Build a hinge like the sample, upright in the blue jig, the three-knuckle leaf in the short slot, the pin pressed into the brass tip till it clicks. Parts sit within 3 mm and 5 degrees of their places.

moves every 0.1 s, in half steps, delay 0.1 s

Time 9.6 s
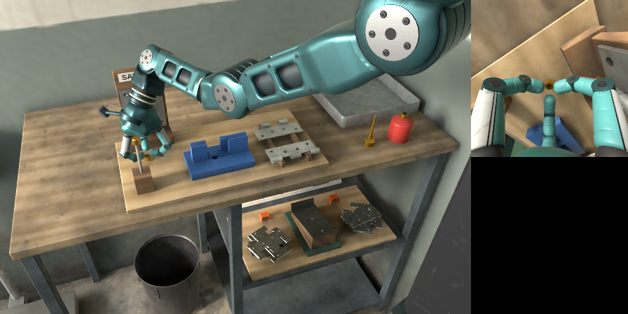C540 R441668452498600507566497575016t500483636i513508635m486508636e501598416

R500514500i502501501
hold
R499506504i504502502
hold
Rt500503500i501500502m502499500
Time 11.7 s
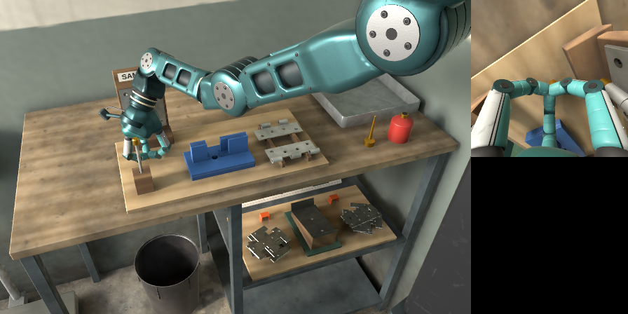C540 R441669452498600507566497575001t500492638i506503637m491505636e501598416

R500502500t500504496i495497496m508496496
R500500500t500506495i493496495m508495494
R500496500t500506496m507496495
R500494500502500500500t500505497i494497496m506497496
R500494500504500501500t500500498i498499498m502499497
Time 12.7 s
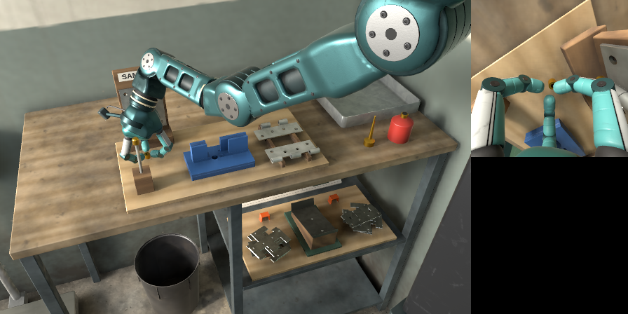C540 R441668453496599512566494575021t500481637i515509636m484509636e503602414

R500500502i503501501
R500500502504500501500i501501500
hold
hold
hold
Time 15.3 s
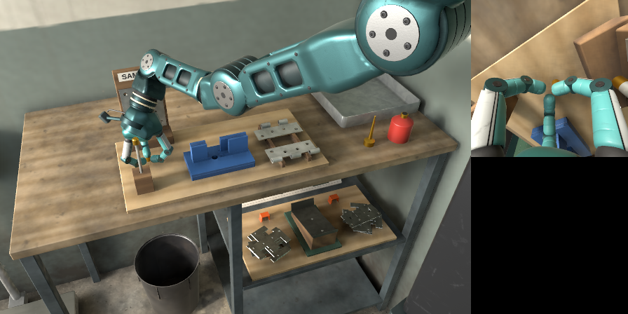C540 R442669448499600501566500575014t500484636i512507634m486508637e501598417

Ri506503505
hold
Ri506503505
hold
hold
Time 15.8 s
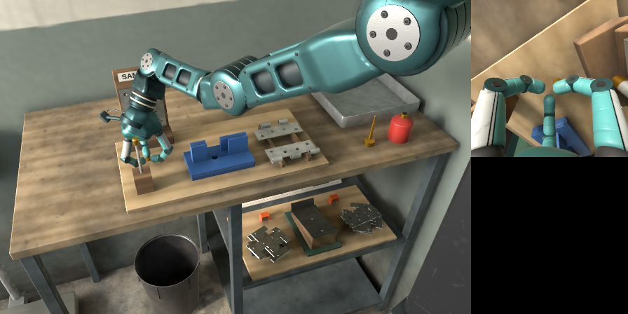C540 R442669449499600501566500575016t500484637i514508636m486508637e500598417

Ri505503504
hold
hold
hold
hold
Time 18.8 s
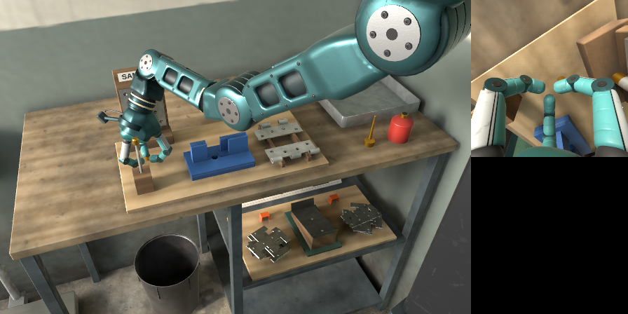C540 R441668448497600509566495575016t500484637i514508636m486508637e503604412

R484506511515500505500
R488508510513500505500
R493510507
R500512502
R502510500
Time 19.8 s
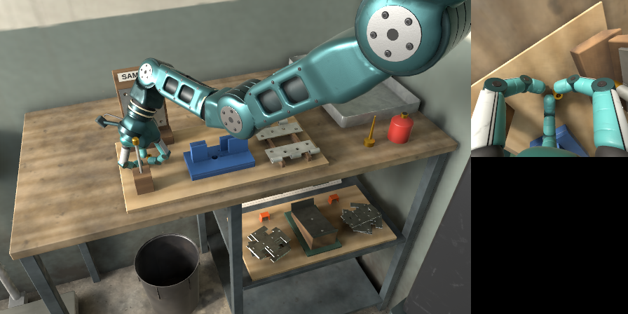C540 R440671450495599515566492575016t500484637i514508636m486508637e503606410

R504500499498500500500
hold
hold
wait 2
Rt500497500i502501500m497501500
R500500498502500500500t500495500i504502500m495503500
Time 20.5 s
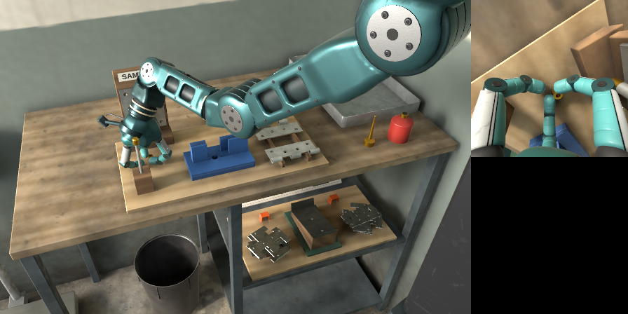C540 R441671450495599514566492575017t500483637i515508636m486508637e504606410

R502500498
R502500498502500500500
R502500500
R504500499
R507500497498500500500
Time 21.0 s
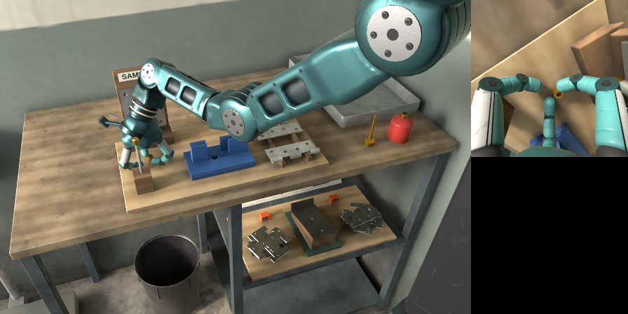C540 R441671449495599516566492575026t500479637i518510636m481511637e505607409

R509498496494500499500
R511498494492500498500
R511498494493500496500
R512500492493500496500
R510498492493500496500
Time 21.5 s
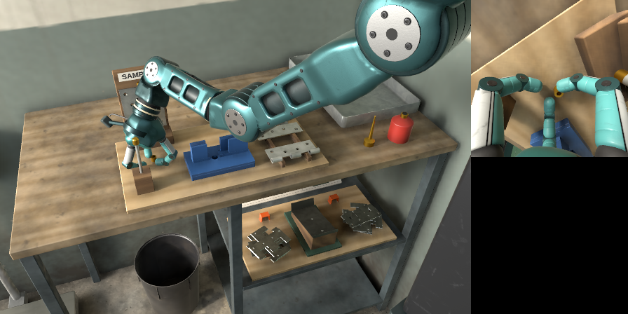C540 R444670448497599510566495575026t500479637i518510636m481511637e506607410

R512498492492500498500
R507494495492500498500
R507492497492500498500
R504488503493500496500
R503488507495500497500
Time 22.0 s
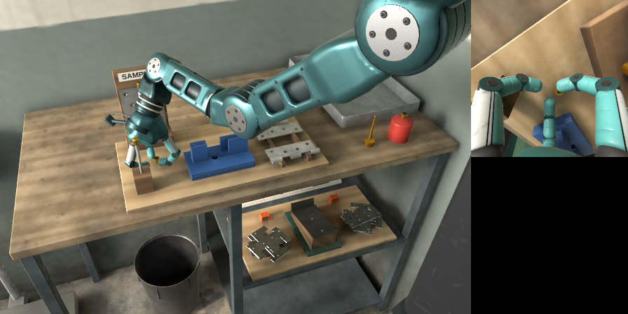C540 R446669446499600503566498575026t500479637i518510636m481511637e505606412

R505492513494500499500
R509498514
R508500512496500499500
R505502505
hold
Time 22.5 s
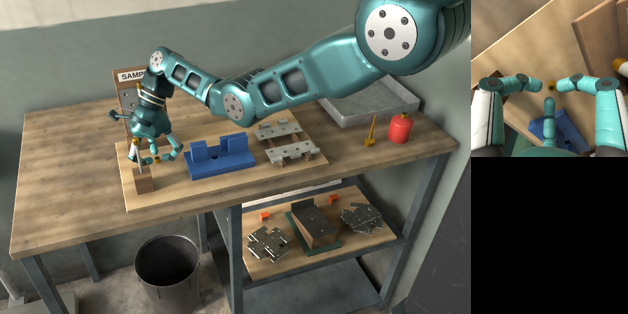C540 R448668449500600499566501575026t500479637i518510636m481511637e505602416

R500502500
hold
hold
R500502502
hold
R501504504502502500500
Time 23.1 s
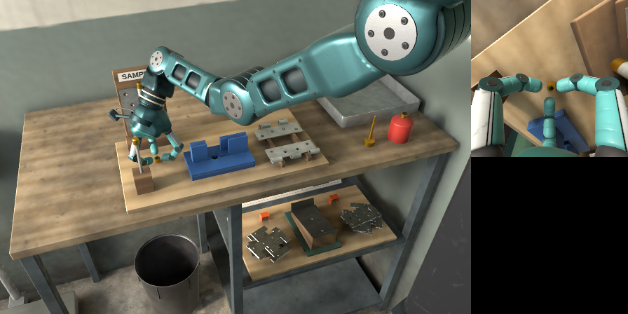C540 R447668449500600499566501575026t500479637i518510636m481511637e505602416

R501504504
R502506502
hold
R500502500
hold
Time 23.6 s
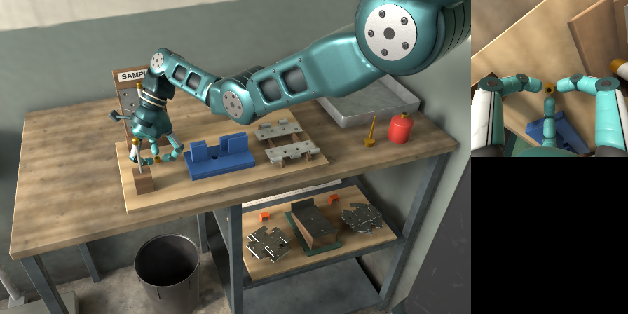C540 R448670450500600500567500575026t500479637i518510636m481511637e505602416

Rt500506500i496498500m504497500
hold
Ri496498500m505497500
Rt500504500i496497500m505497500
Rt500504500i496498500m505497500
Rt500504500i496497500m505497500
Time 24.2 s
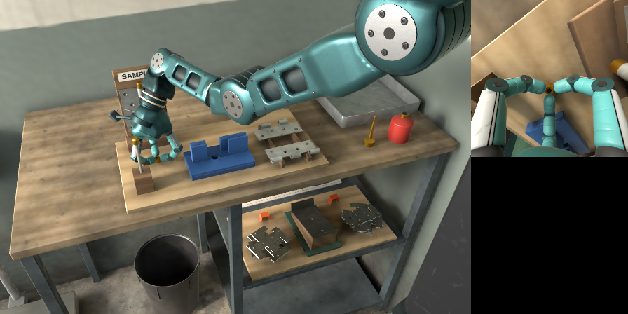C540 R448669450500600500567500575013t500486637i513508637m487507637e505602416

Rt500504500i496497500m505497500
Rt500500499i499499499m502499499
R500502500t500502497i496498496m504498496
Ri495497496m505497495
hold
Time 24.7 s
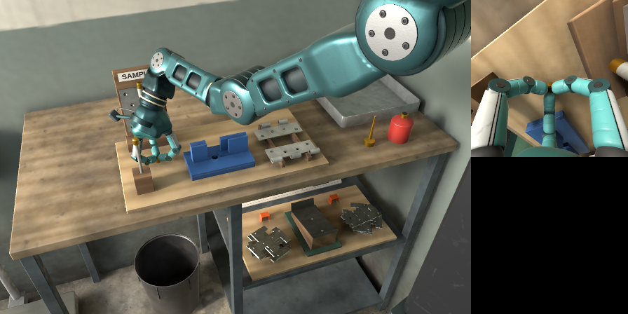C540 R448669450500600500567500575009t500488636i511507636m489506637e505602416

Rt500503499i495497497
Rt500503498i494497496m506497496
Rt500503499i495497497m505497497
hold
R500498500i495497496m505497496
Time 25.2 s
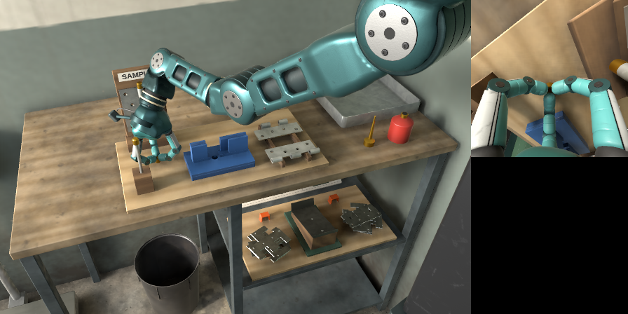C540 R448669450500600500567500575009t500488636i511507636m489506637e505602416

R500488500t500503498i494496495m506497495e498484500
R500472500t500503498i495497496m505497496e498466502
R500454500e498454500
R500444498e500454500
R500440500e500454498
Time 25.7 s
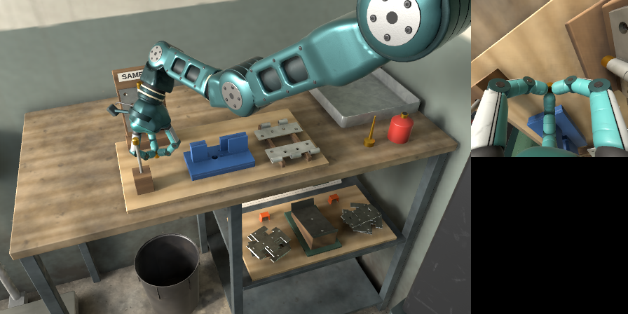C540 R448662450500600500567500575009t500488636i511507636m489506637e505594416

R500446500e498454500
R500452500e498454500
R500456500e498454500
R500456500e498454500
R500456500e498454500
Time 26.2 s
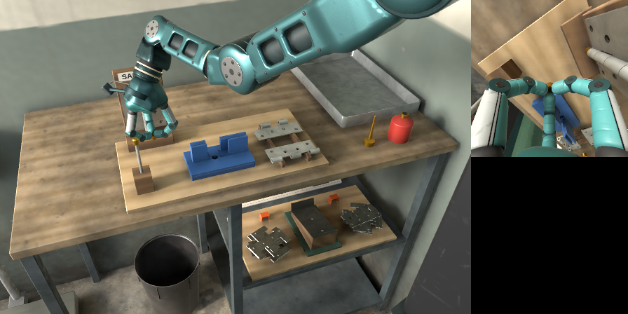C540 R447649450500600500567500575009t500488636i511507636m489506637e505582416

R500460500e498454502
R500470500e498454502
hold
R500496500
hold
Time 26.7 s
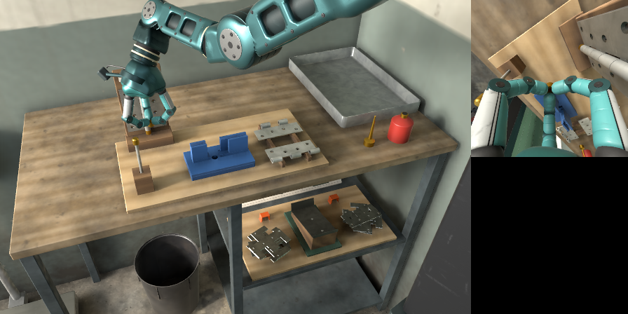C540 R447642450500600500567500575009t500488636i511507636m489506637e505574416

hold
hold
R516500499500496498500
R535500497500492498500
R566504497500490500500
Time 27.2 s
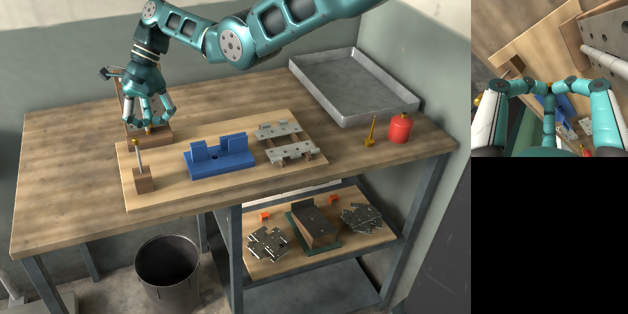C540 R450642450500600501565499576009t500488636i511507636m489506637e507577415

R589508495500488500500
R605514495498488500500
R607520495498488500500i494496495m506496495
R599534496500490498500t500504498i493495495m507496495
R585544495500490498500
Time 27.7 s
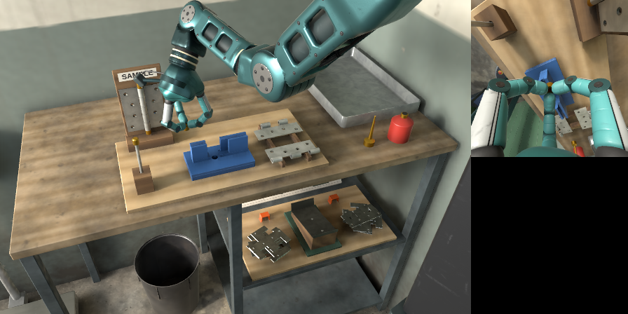C540 R473645449499600500557500582009t500488636i511507636m489506637e523590408

R558544495498490498500t500503498i494496495m506496495
R535534499498492498500t500502498i495497496m505497496
R514520501
hold
hold
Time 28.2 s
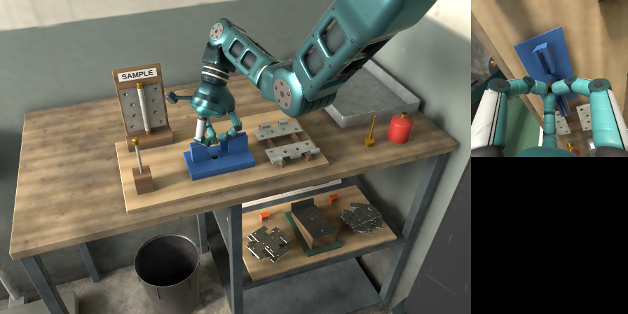C540 R485654448501600500552500585009t500488636i511506636m489506637e527593407

hold
hold
R498502500
R498506500
R496516499502500502500
R496526499
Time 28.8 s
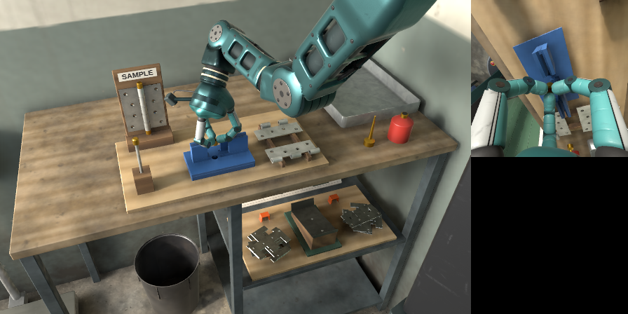C540 R484655448500600500552500585009t500488636i511506636m489506637e527593407

R498534498
R500534500
R500528500
R500520502
R500512500
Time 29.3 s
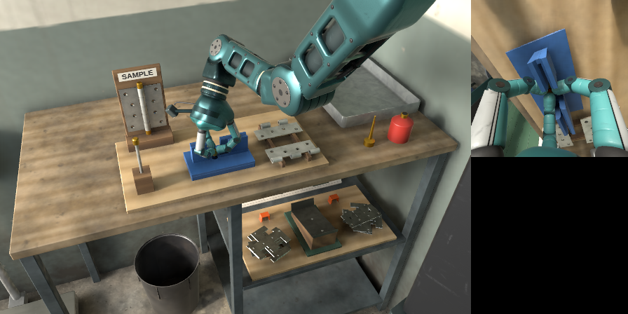C540 R484663448500600500552500585009t500488636i511506636m489506637e527592408

hold
hold
hold
R502500500
R502502500
R502506500
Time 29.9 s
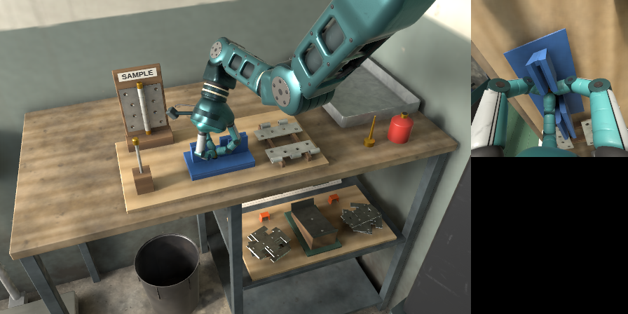C540 R484664448500600501552500585009t500488636i511506636m489506637e527592408

R500508498
R500506500
R500506500
hold
R502504500498502500500i495496496m506496496
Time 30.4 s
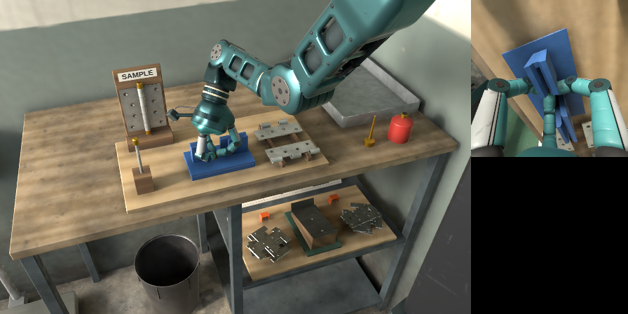C540 R484665448500600501552500585009t500488636i511507636m490506636e526592408

Rt500502499i495496496m505497496
Rt500503499i495496496m505496496
Rt500503499i496497497m504497497
Rt500501499i499499499m501499499
Rt500500499i501500500m499500500
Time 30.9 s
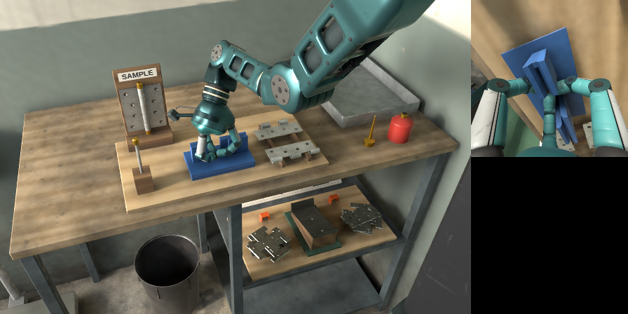C540 R484665448500600500553500585009t500487637i511506636m490506636e526592408

Rt500499499i501501500m498501500
R500500500t500498500i502501500
Rt500497500i503502500m497502501
Rt500496500m496502501
Rm496502501
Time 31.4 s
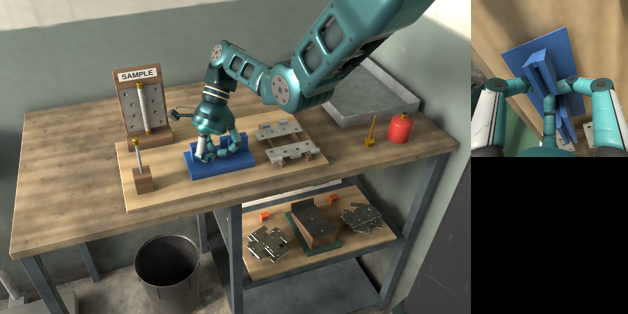C540 R484665448500600500553500585015t500484636i514508636m488507636e526592408

Rm496502501
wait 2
Rm498501501
R500498500
R500490500
R500476500m500500501
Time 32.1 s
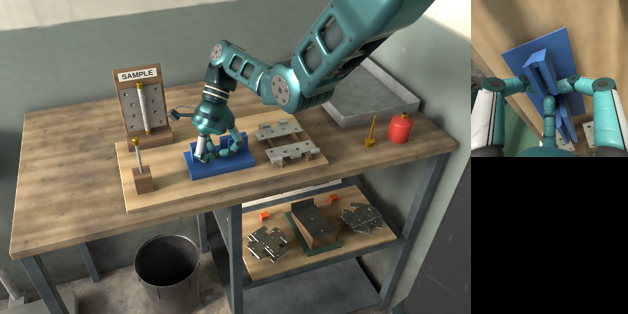C540 R484664448500600500553500585019t500482636i515509636m484509637e527592408

R500450500m501500500
R500432498
R500438498
R500456500
R500478500
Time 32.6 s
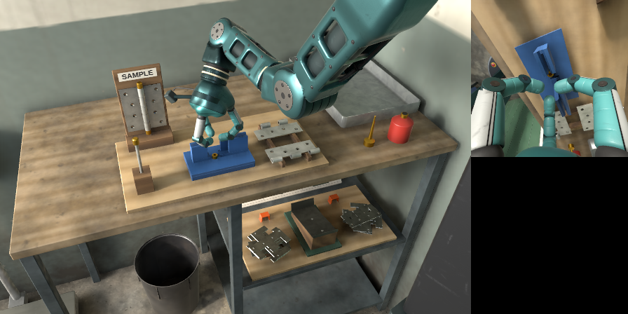C540 R484651448499600500553500585019t500482636i515509636m484509637e528593406

hold
hold
Rt500499501i501501501
R500498500t500492507i507504507m494504506
Rt500476515i525514516m476514516
Rt500453517i541524517m459524517
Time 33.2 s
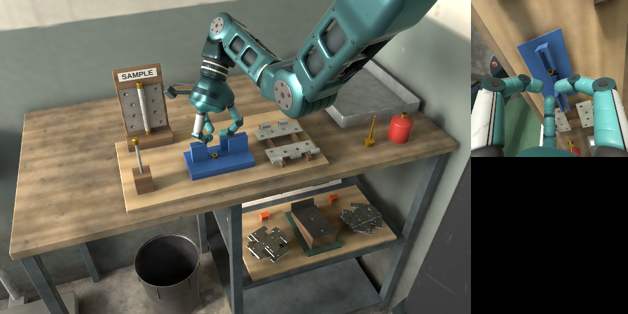C540 R484650448500600500553500585027t500478640i518511640m481511640e527593406

Rt500445509i549528509m451528509
Rt500461502i534520501m466519501
Rt500478497i520512497m480512497
hold
Rt500496499
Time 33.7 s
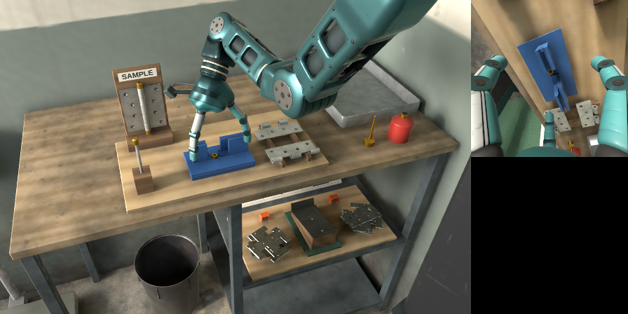C540 R484650448500600500553500585147t500418653i571541653m429541653e527593406

hold
Rt500504501i498499500m502499500
R502500502500502500500t500515500i493496500m507496500
R505498505500506500500t500513500i490494500m510494500
R510494510500516502500t500509500i490494500m510494500
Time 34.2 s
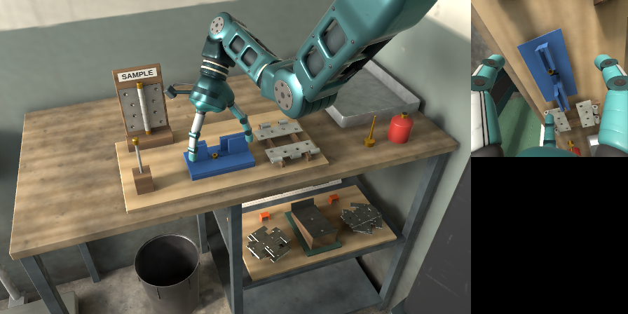C540 R484650448500600500554500584138t500425653i568539653m432539653e528593407

R516492513502524502500t500505500i491495500m509495500
R521492517502528502500t500504500i490494500m510495500
R523492519500532502500t500504500i490494500m510494500
R524490521500534502500t500505500i490494500m510495500
R522492521500534502500t500507500i490494500m510494500
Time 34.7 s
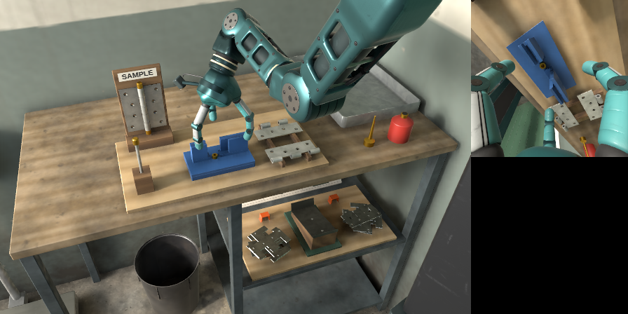C540 R489648452498600500572501569109t500434653i553530653m447531653e532595405

R522492521502534502500t500508500i490494500m510494500
R522492521502534502500t500508500i490494500m510494500
R525494519501534504500t500508500i490494500m510494500
R525496519499534504500t500508500i490494500m510494500
R522496521500534502500t500508500i489494500m511494500
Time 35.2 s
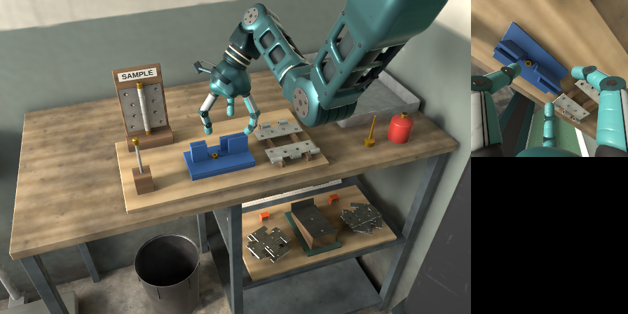C540 R495646458495600501590503544079t500446653i538522653m461522653e537597403

R522496521502534502500t500511500i489494500m511494500
R522498521502534502500t500512500i489494500m511494500
R525498519502534502500t500512500i495497500m505497500
R522498521502534502500t500513500i495497500m505497500
R522500521500534502500t500513500
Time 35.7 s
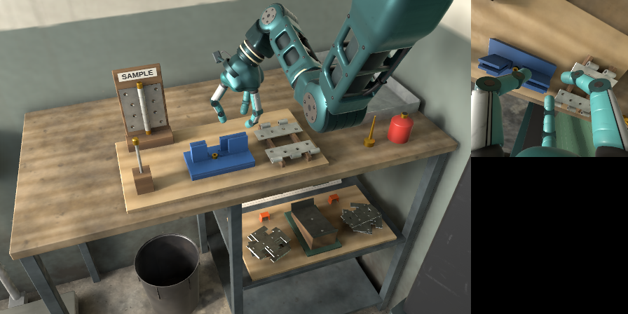C540 R501645463494600504599506515047t500463653i525514653m475515653e541598401

R522500521500534502500t500503499i494497498m506497498
R524502521502534502500t500502500i499499500m502499500
R525504519502534502500t500502499i499499499m502499499
R523504519502534502500t500507498i496498498m504497498
R523504519502534502500t500504500i501501500m499500500
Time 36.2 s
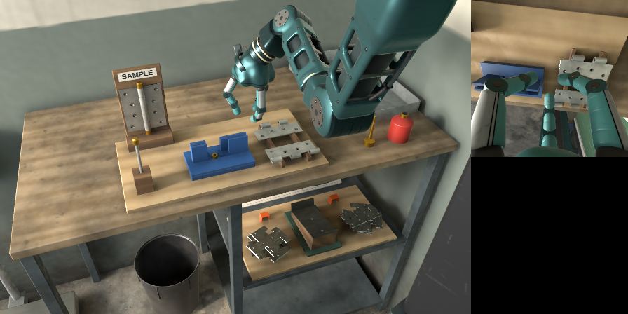C540 R507646469493600505598508484035t500472652i521512652m479512652e543599399

R522504521502534502500t500501499i498499499m502499499
R522506521500534502500t500499501i503502501m497502501
R522508521500534502500i502501501m498501501
R522510521502534502500t500500501
R522510521502534502500
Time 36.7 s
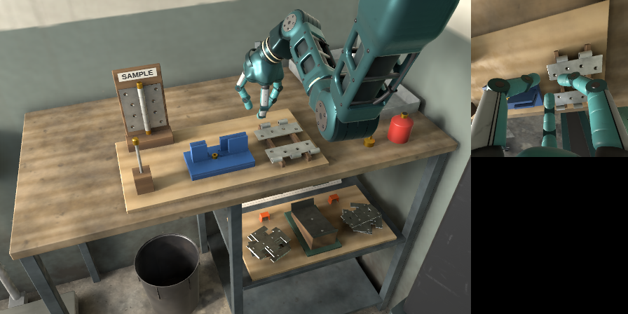C540 R513647474493599508588510454034t500474652i521512652m479512652e545600397

R523510519502534502500
R525512519502536502500
R525514519502534502500
R522514521500534502500
R522516521500534502500
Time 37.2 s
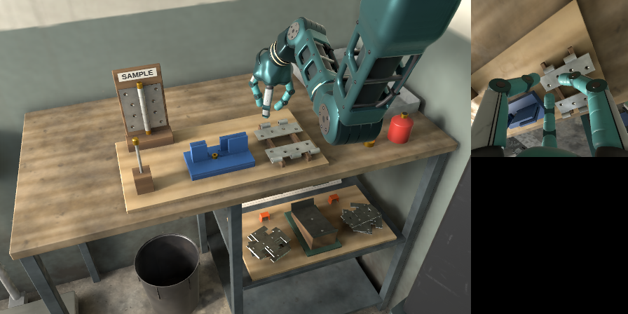C540 R519650480493599511570512430034t500474653i522513652m478513652e546601396

R522516521502534502500
R523518519502534502500
R521518518502534502500
R521518518502532502500
R519516518502528500500
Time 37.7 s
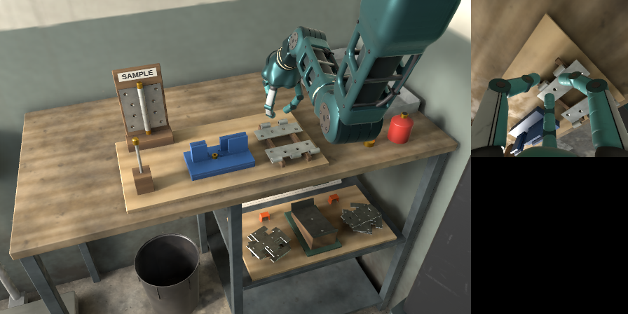C540 R525655485494599513545514412034t500474653i522513652m478513652e546600397

R514512513500520500500
R507508507500512500500
R504504503500506500500
hold
R500500500
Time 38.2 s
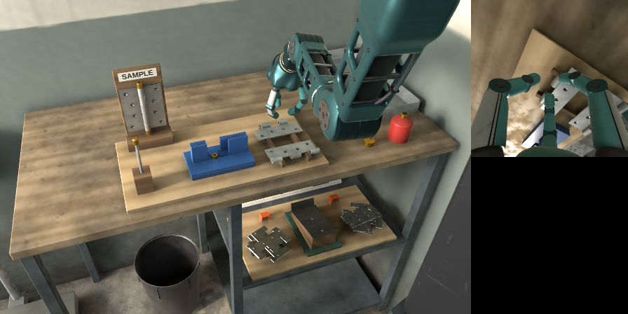C540 R527657487495599513532514406034t500474653i522513652m478513652e546600398

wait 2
R500504500
R500508500
R500514500500502500500
R500518500
R500522500
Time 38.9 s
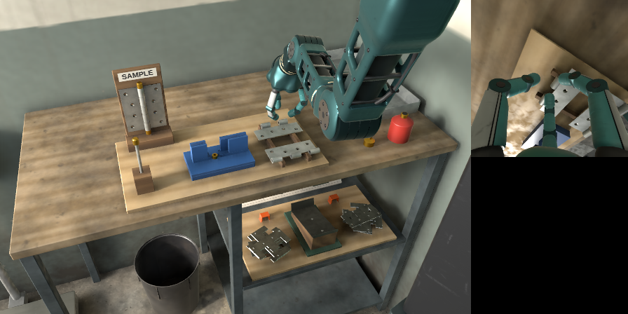C540 R527659487495599513532514406034t500474653i522513652m478513652e546600398

R500522500
R500516500
R500512500
hold
hold
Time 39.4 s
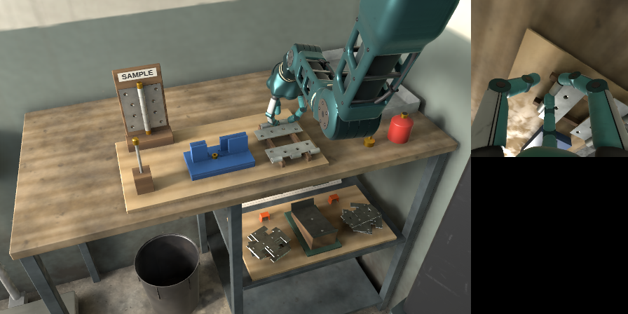C540 R527664487495599513531514406034t500474653i522513652m478513652e546600399

hold
Rt500505500i496498500m504498500
hold
Rt500505500i496498500m504498500
Rt500501499i499499499m501499499
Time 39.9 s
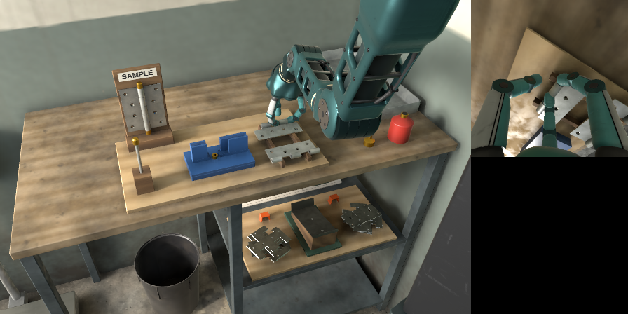C540 R527664487495599513531514406027t500479653i519511653m481511653e546600399

Rt500506497i492495496m508495496
Rt500512494i483490491m517490491
Rt500517492i477487486m523487486
Ri477487486
Rt500506497
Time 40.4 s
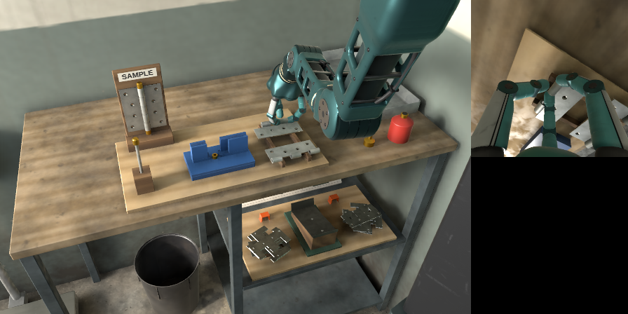C540 R528664487496599513532514406012t500495645i518510652m485509651e546600398

Rt500501500
Rt500497502i480488489m517490490
hold
Ri481489489
Rm516491490
hold
Rt500498501i483490491m514492492
R498496500t500501499i479488488m519489489
R498494500502500500500t500502498i478487487m519489488
